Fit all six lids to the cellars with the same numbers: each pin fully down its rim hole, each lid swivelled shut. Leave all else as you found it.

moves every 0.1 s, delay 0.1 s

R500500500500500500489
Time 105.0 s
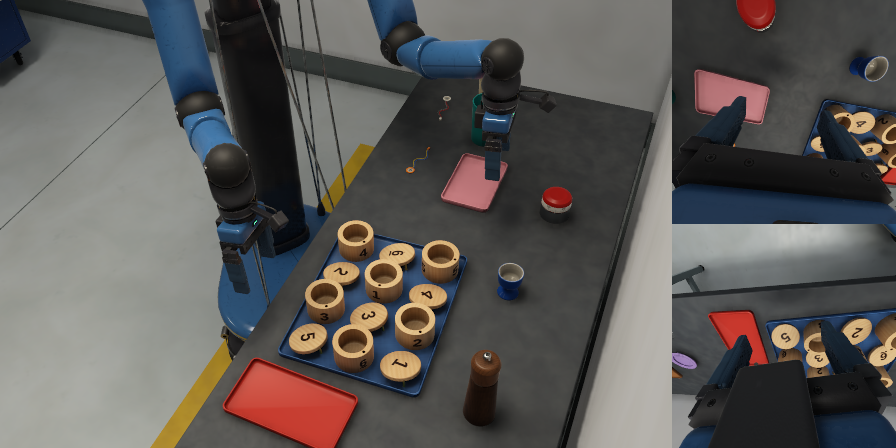C546 R446755465508598483537513592094e416722547 L566748525504600491465493407094e523717593

R503499500498498500500 L501495498499500499500
R508498501496494499500 L503487495497500498500
R517497501492488497500 L506475490495500497500
R527495501487481496500 L509463484493500496500
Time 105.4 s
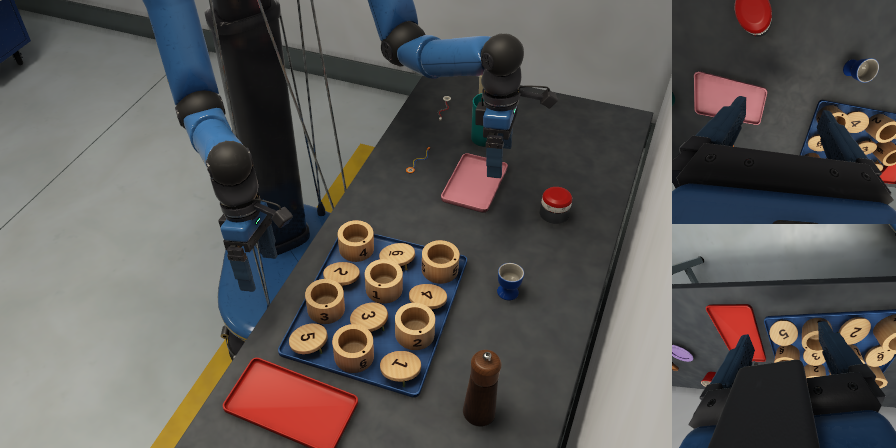C546 R449755466510597479531517594083e416722548 L567744524506599488465491407094e523717593

R533494501484477497500 L510455481491500495500
R536494501482475498500 L511453480491500494500
R537494502481475499500 L511452479491500494500
R537493502480476501500 L511451479490501494500
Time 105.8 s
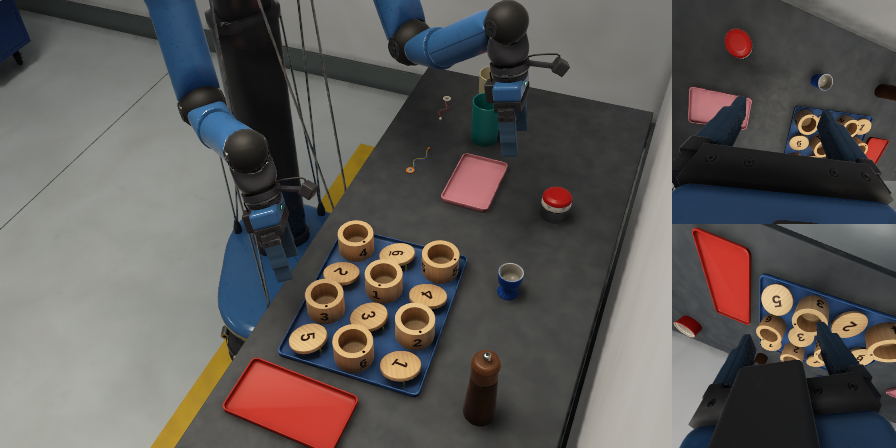C546 R464752466525589462498540592083e416724556 L572724515515596476464482409094e527713587

R537493502480476502500 L511451479490501494500
R537494503480476503500 L511451480490500494500
R538494503480477505500 L511451479490500494500
R539495504481477507500 L511451479490500494500
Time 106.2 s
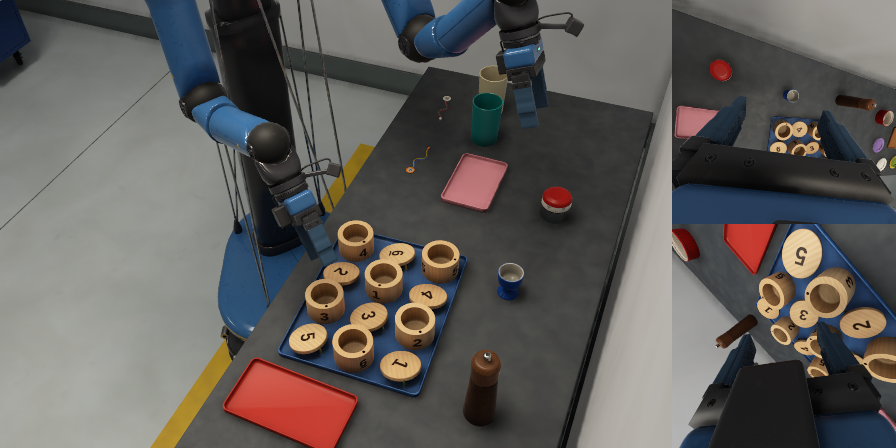C546 R480750467538576448465564568083e415725562 L577703506523589461461472412094e532706579

R540496505483477509500 L511451479491500493500
R540497505486477512500 L511451480491500493500
R539498505489478516500 L511451480490500494500
R537499505490479520500 L511451479490501494500
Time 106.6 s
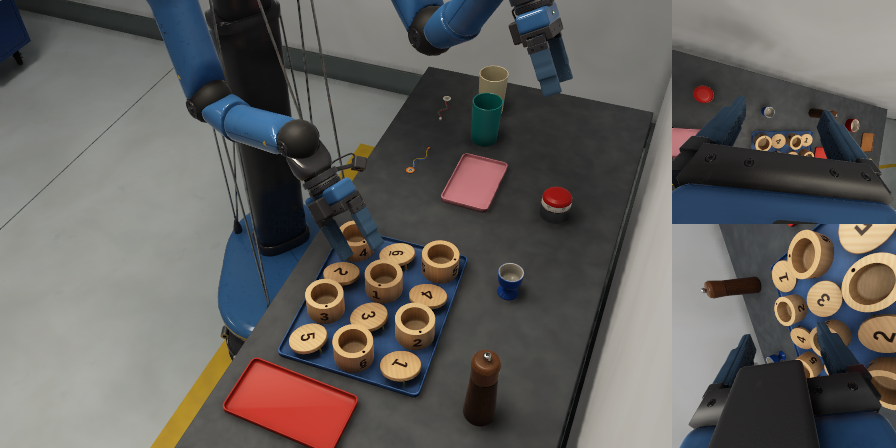C546 R496748469545570445439570538083e419725561 L581683498530582451458465416094e536697570

R535499506492480524500 L511452480490501494500
R534499506494481527500 L511452481490500494500
R532498506496481529500 L509460485492500495500
R530498506498482529500 L505473490495500496500
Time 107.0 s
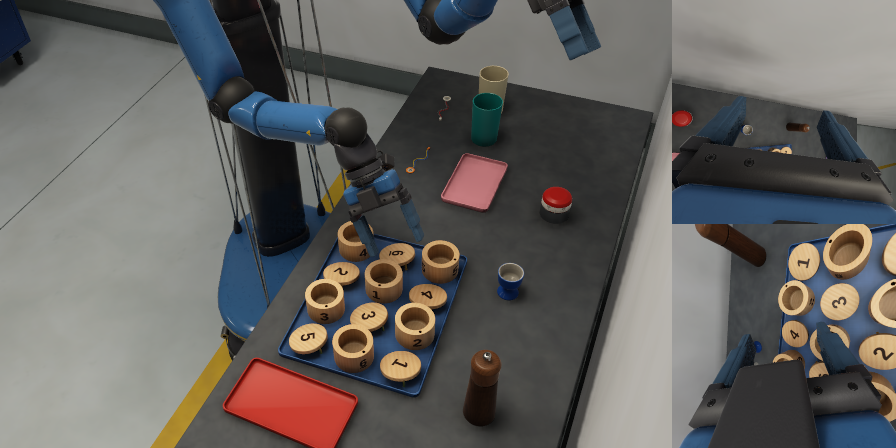C546 R514748472533579448408540503083e432720553 L586660488538569438454456423094e540686563

R528498505499483529500 L503485494497500498500
R526498505501484528500 L501494498
R521498505502487523500
R513498504501491516500
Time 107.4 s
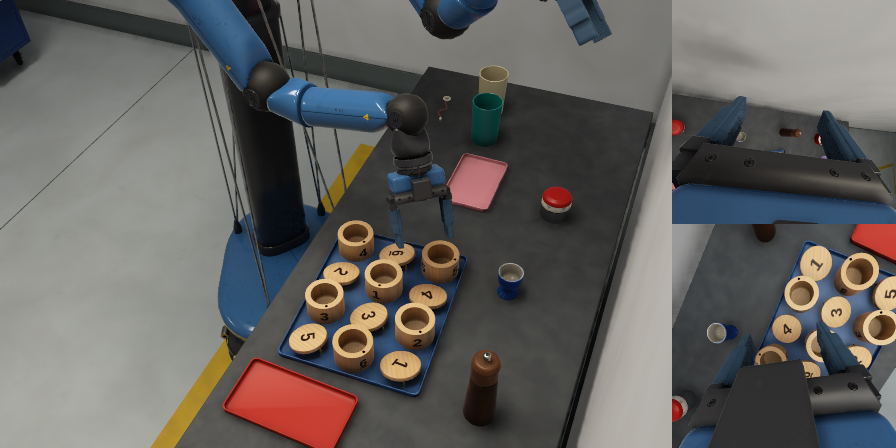C546 R525748474511587453402502480083e452708546 L588654486539566436453455424094e542682561

R506498502501495509500
hold
R500499500
hold
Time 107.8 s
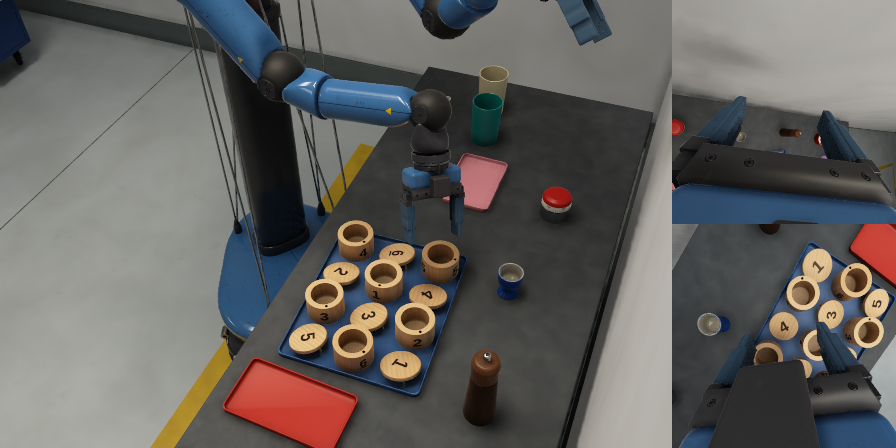C546 R529747475501589455405487471083e460701543 L588654486539566436452455425094e542682561

R500500500
R500503500 L500502500
R500509500e499510500 L500509500e500510500
R500516500e499519500 L500517501e500518500
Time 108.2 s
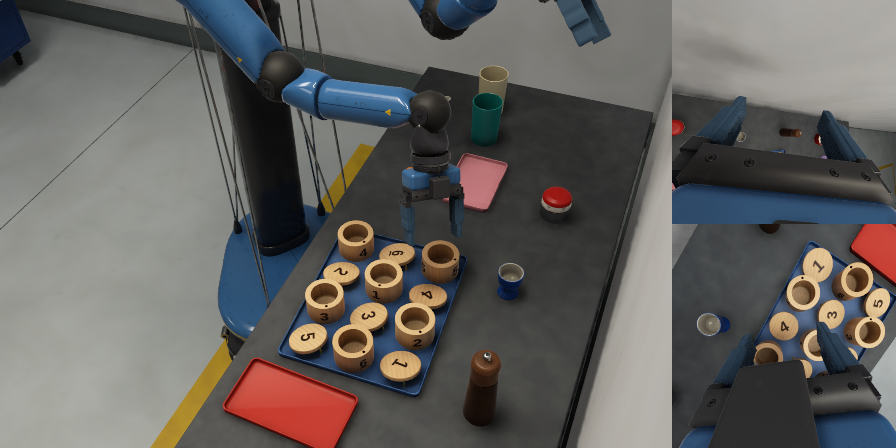C546 R529748475501589455405487471083e460701543 L587655486539566436452455425094e541682561

R500522500e499523500 L500523500e500523501
R500525500e499522501 L500525499e499524502
R500525500e499522501 L500525500e499524502
R500522500e500521500 L500521501e500522501
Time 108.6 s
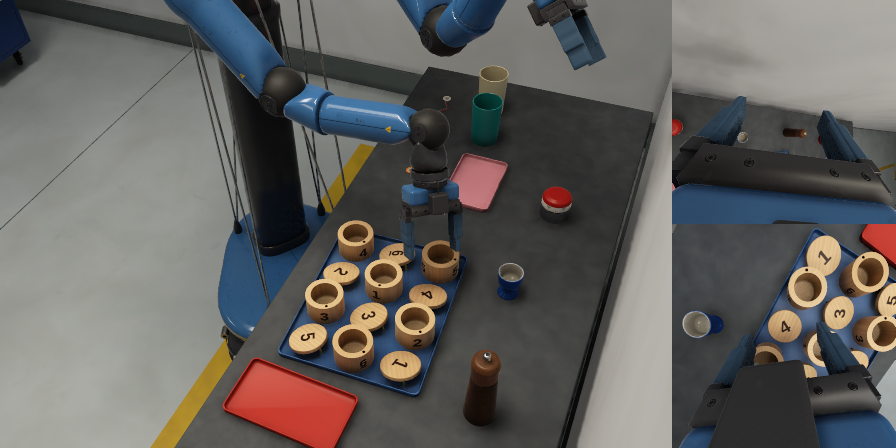C546 R528759475501589455405487471083e460710543 L588666486539566436452455425094e541692562

R500520501e500521500 L500519501e500521500
R500516501e500521500 L499516501e501518499
R500509500e500517500 L499510500e501512498
hold
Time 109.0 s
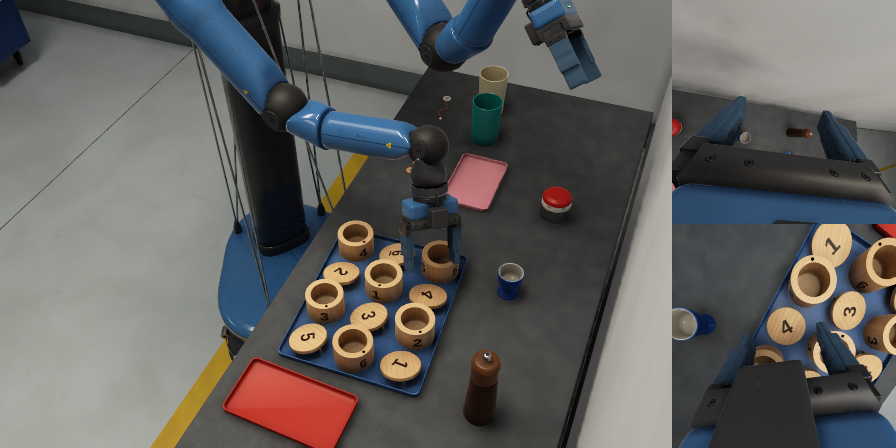C546 R529767475501589455405487471083e460719543 L588673486539566436452455425094e541701561

L500499500
hold
hold
hold
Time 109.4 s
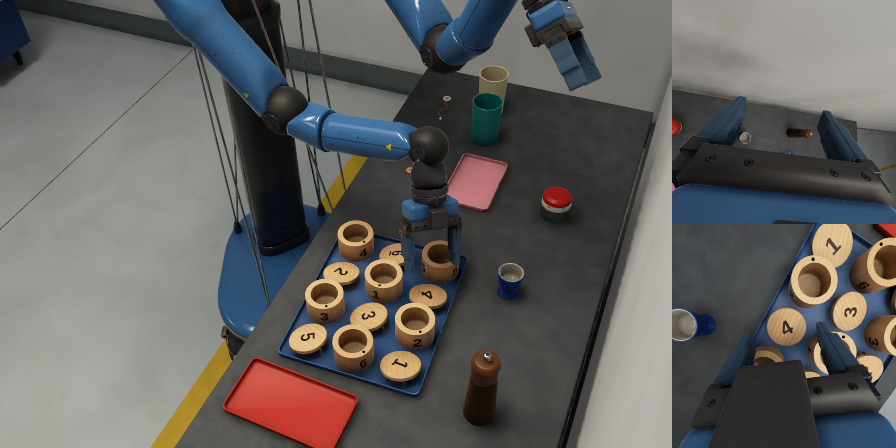C546 R529767475502589455405487471083e460721543 L587674486539566436452455425094e542702561

R498510502
R496520502
R497527495
R499530487
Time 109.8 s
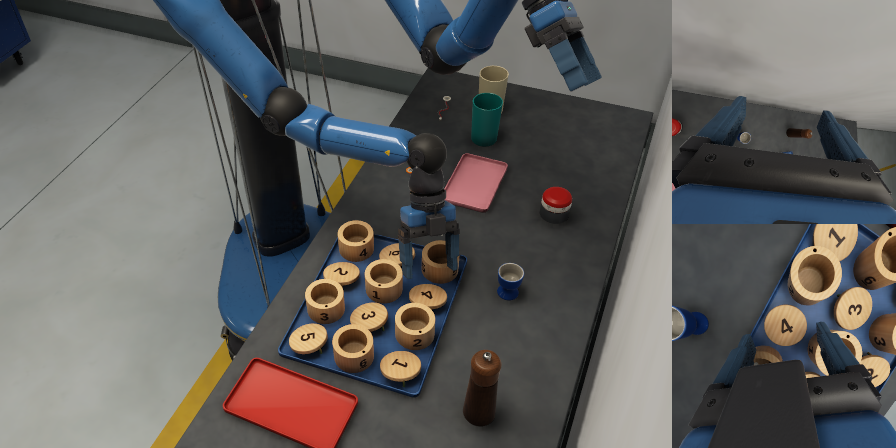C546 R528772475501589455405487471083e459722544 L588674486539566436452455425094e542702561

R500528485500499499500
R500522488
R500512494
hold
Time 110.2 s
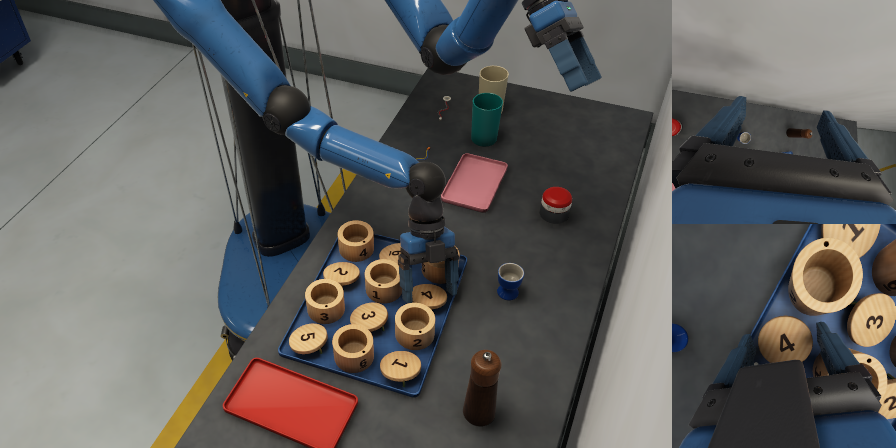C546 R528784470502589455405487471083e461718540 L588674486539566436452455425094e542702561

R500499500
R500499500500500500479
hold
hold
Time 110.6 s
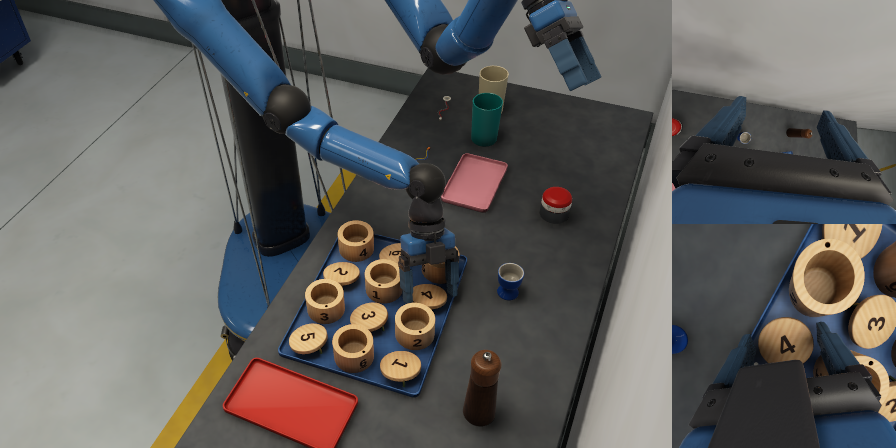C546 R528784469502589455405488471083e461718540 L587674486539566436452455425094e542702561

hold
hold
hold
R500491500
R500480500
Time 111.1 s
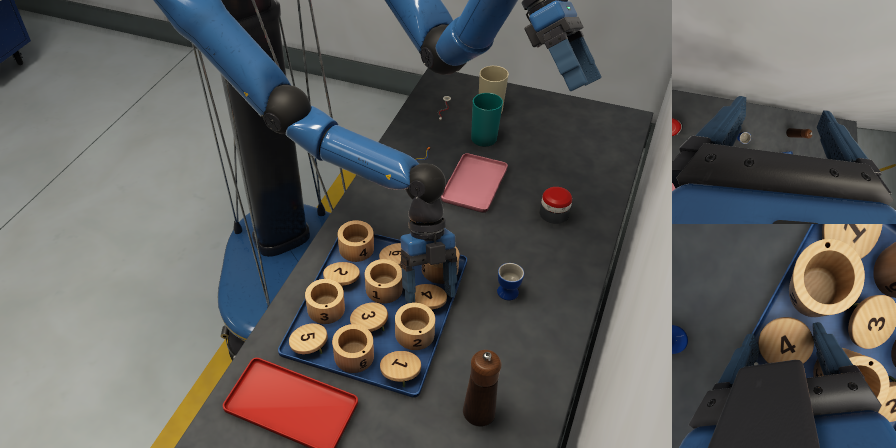C546 R528784469502589455405488471074e461718540 L588674486539566436452455425094e542702561

R499466501
R497459504
R487467517503496501500
R475481532507491502500
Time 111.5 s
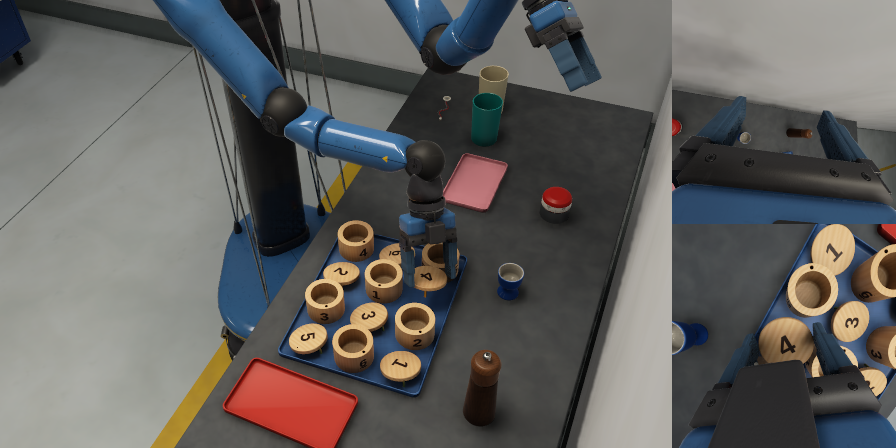C546 R527769471503589455406488469074e459720541 L588674486539566436452455425094e542702561

R467491540509488501500
R465496543509487501500
R464499544509487501500
R465500544510487500500
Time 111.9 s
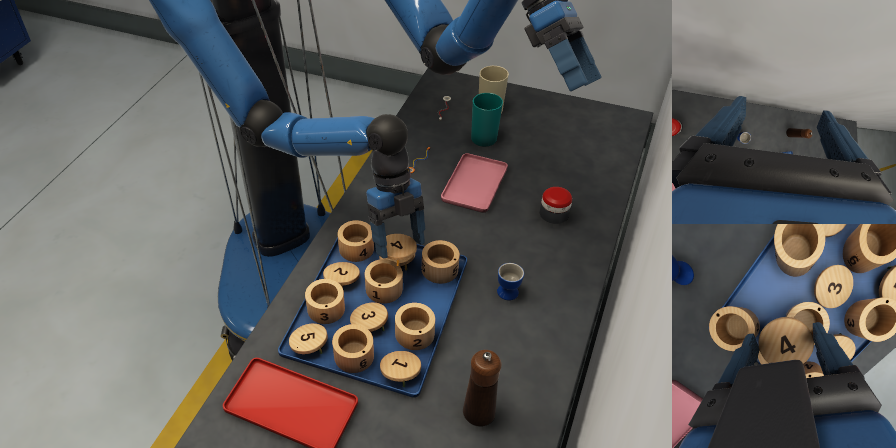C546 R513765488509594468413492451074e446733549 L587674486539566436452455425094e542702561

R466500543509487500500
R469502540508488500500
R479509527506492500500
R490514513503496500500
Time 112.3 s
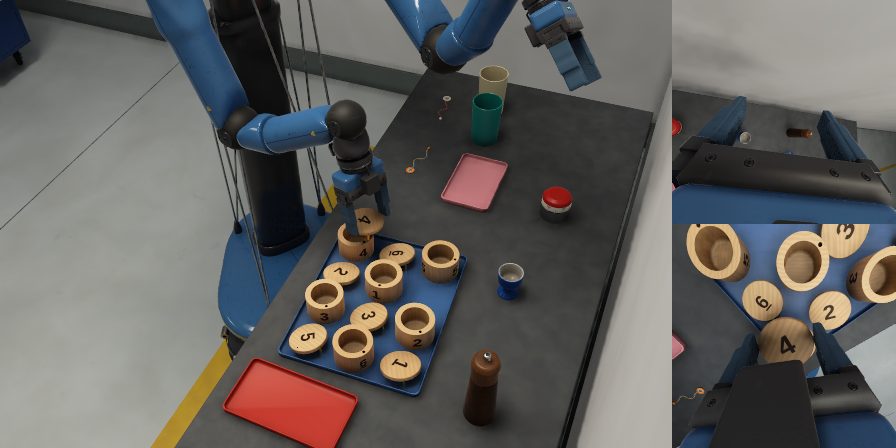C546 R500765504514597480422498437074e432741558 L588674486539566436452455425094e542702561

R497511505
hold
hold
hold
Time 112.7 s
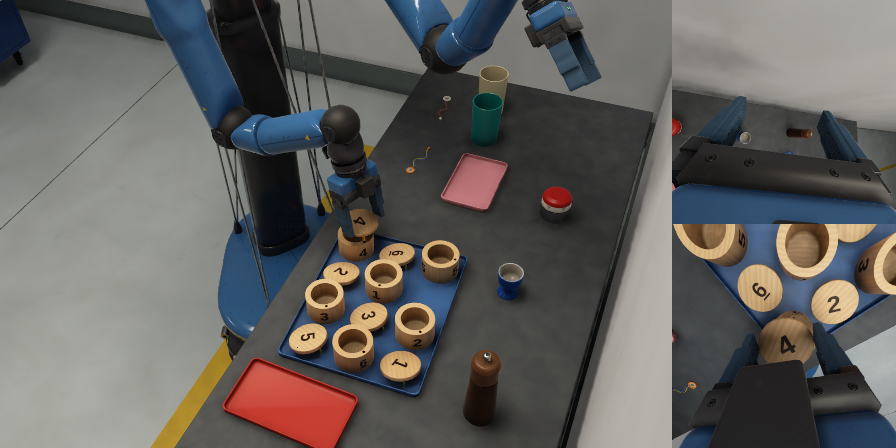C546 R497769508515597483425500434074e428743561 L588674486539566436452455425094e542702561

R499500500
R499502500501500500500
R500504500
R501504500
R500503500
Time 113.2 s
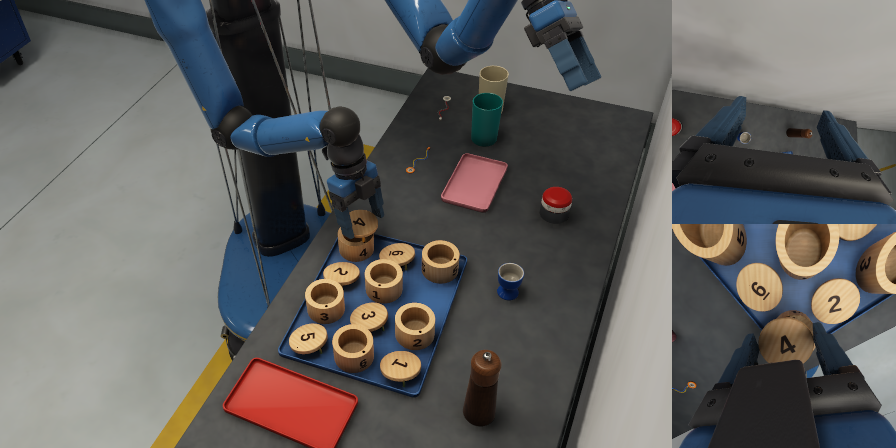C546 R497770508515598484425501434074e428743560 L587674486539566436452455425094e542702561

hold
hold
hold
hold
R500503500
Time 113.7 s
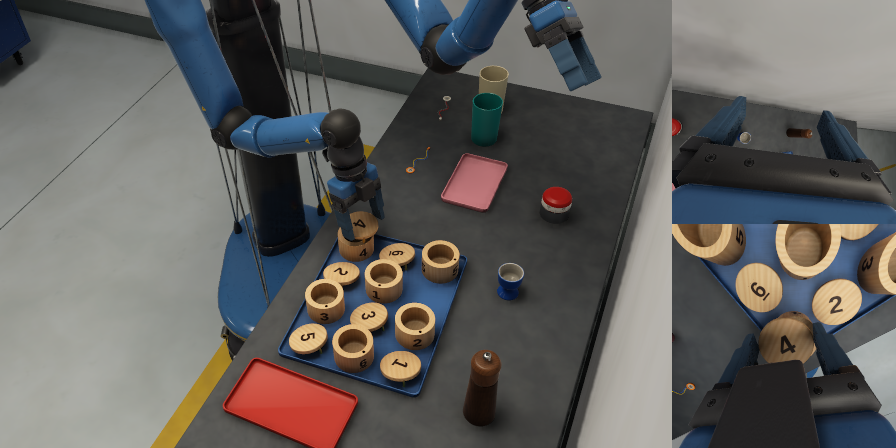C546 R497771507515598484425501434074e428743561 L588674486539566436452455425094e542702561

R500506501
R500507501500499500500
R499505500500497500500
R498503500500491500500
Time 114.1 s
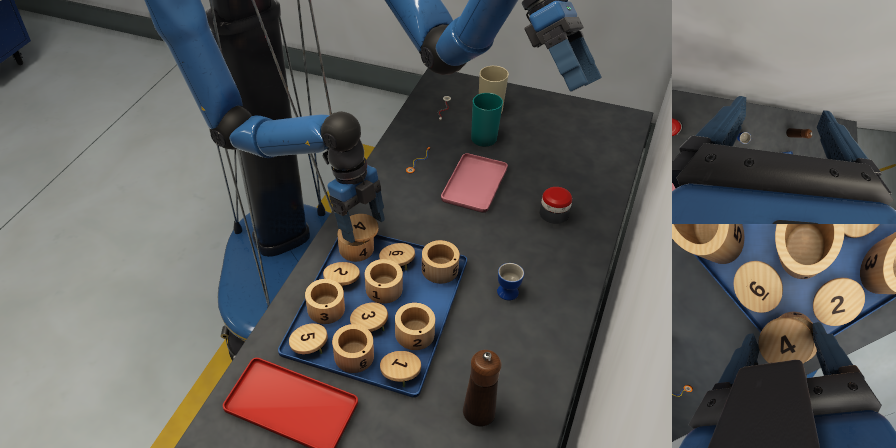C546 R497773508515598484425500434074e427743561 L588674486539566436452455425094e542702561

R497501500500486500500
R497500500500484500500
R497499500500483500500
R497500500500485500500
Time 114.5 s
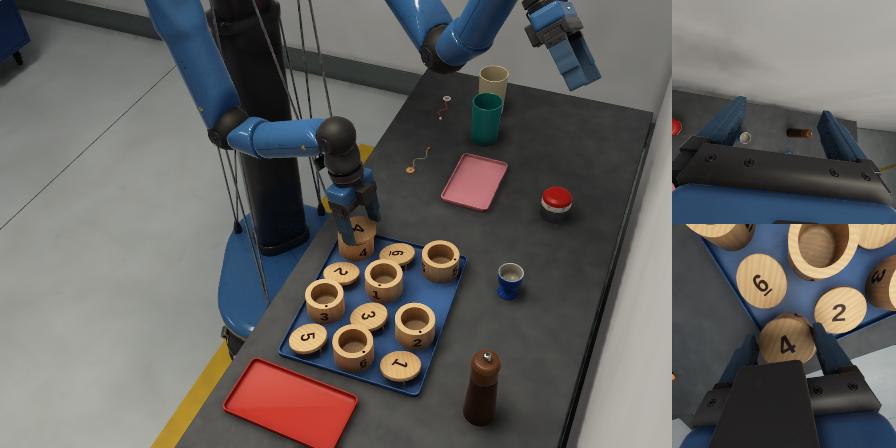C546 R496774507517598487439500421074e426744561 L588674486539566436452455425094e542702561

R497500500500488500500
R498501500500493500500
R499502500500497500510
R500501500500499500509
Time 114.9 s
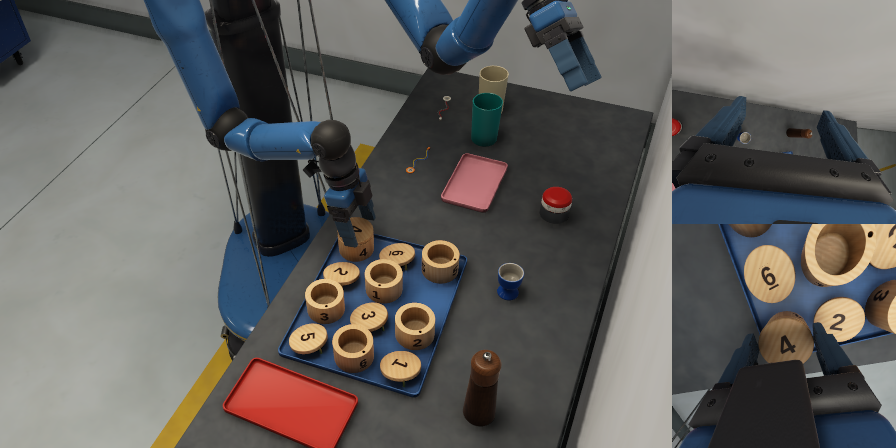C546 R495775507520598490454501411074e425744561 L588674486539566436452455425094e542702561

hold
hold
hold
hold
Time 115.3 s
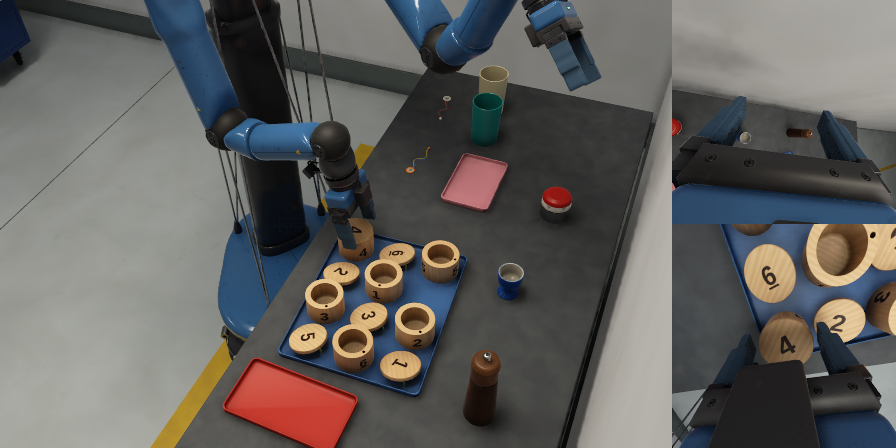C546 R495775507520598491455501411083e425744561 L588674486539566436452455425094e542702561

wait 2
R499491499
R497484495498502498500
R491487480492508494500
R483493465487515489500
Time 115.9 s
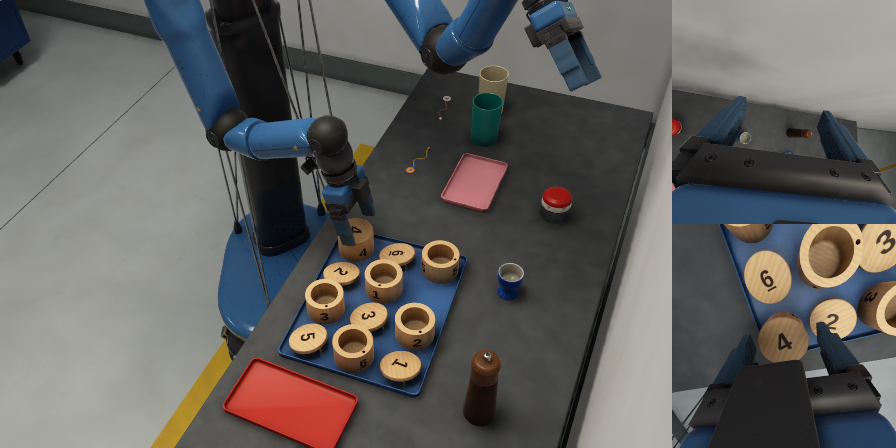C546 R494771505522597487452499412083e425744560 L588674486539566436452455425094e542702561

R477495457487518487500
R474496453488519487500
R474498452491519488500
R474499452495519489500
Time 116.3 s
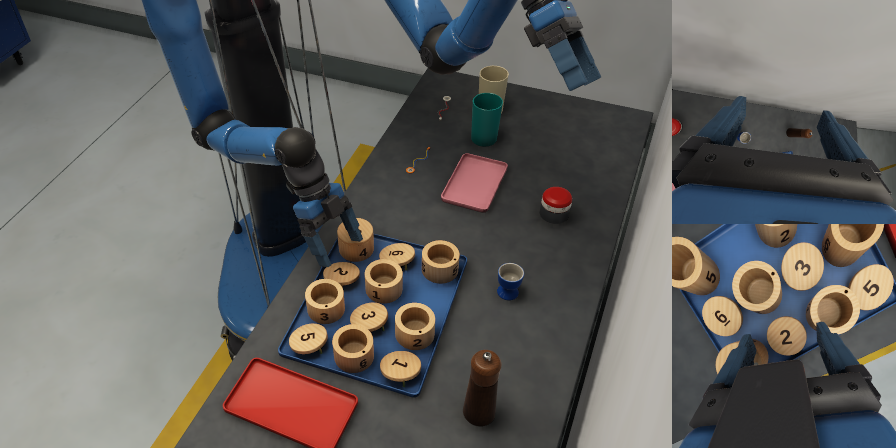C546 R484769486532587463430496429083e417746564 L587674486539566436452455425094e542702561

R473500453499519491500
R472501454502518493500
R472502456506517495500
R474503461507516497500
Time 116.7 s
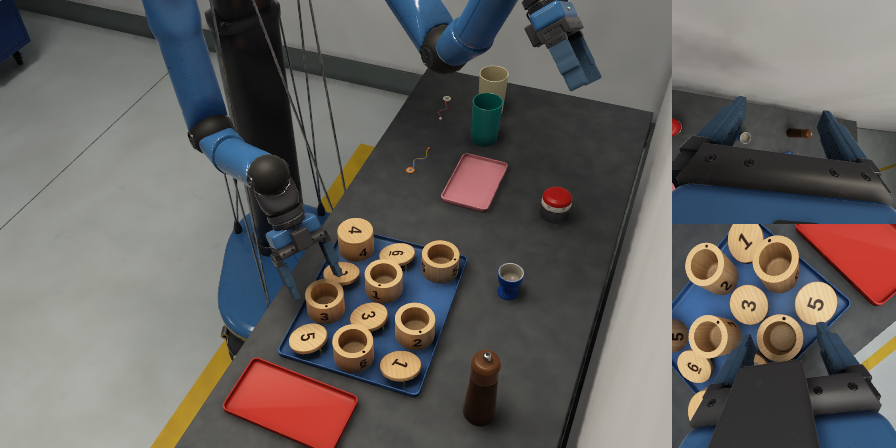C546 R472769465531583455413506451083e416745559 L588674486539566436452455425094e542702561

R481502471506513500500
R488501483505508501500
R494500493
R498500499500501500500
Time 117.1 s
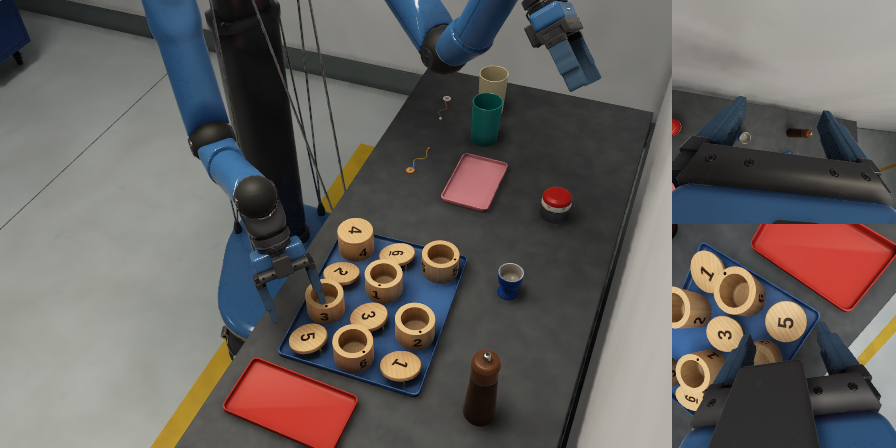C546 R465770454525587458406511467083e418742549 L587674486539566436452455425094e542702561

hold
hold
R503506496
R505514492500499500500
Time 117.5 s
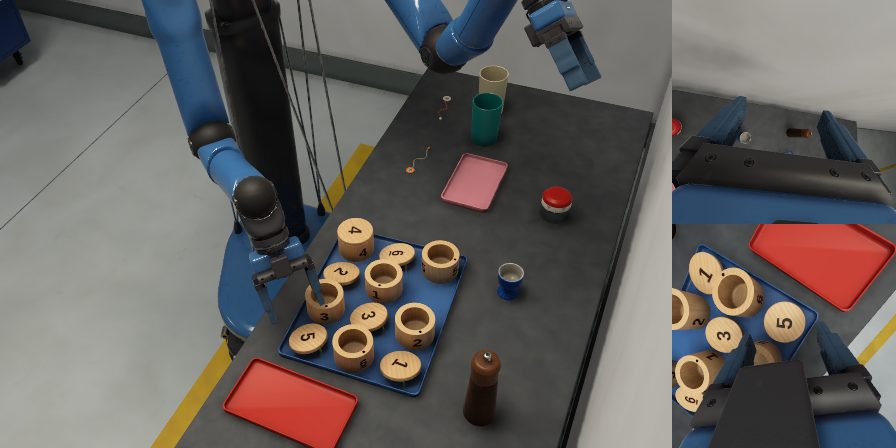C546 R464770454525587457406511467083e418742549 L588674486539566436452455425094e542702561

R507522489
R507526487
R507524488500500500500
R505518492
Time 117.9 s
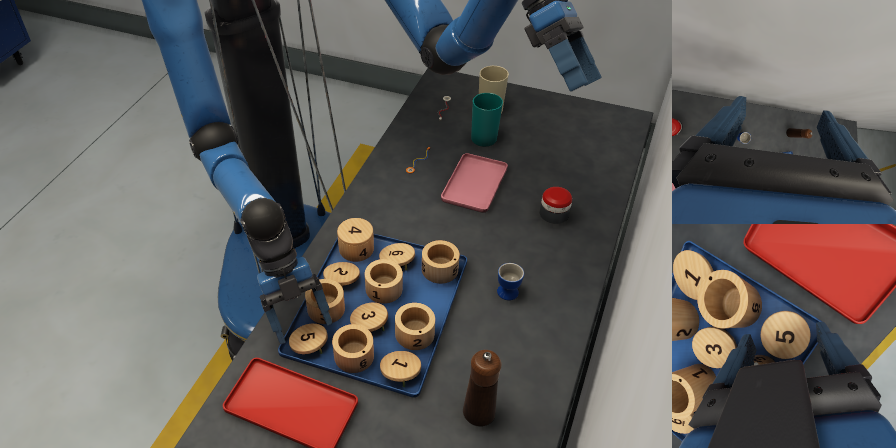C546 R468781448525587458406511466083e420741546 L588674486539566436452455425094e542702561

R503509496
hold
hold
R499499500500500500479
hold
